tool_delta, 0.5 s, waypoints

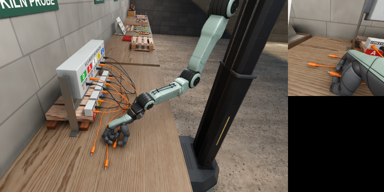R -103 618 517, -6 88 -48, -99 0 12, 9, tips 22 36 129, 24 76 130, 8 53 89, -13 49 80. Base. Camera 622, 3 53 85, 100 -6 0

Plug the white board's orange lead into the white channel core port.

R497500507500500499491t500504500i501491500m500500500r500500500 B500500500
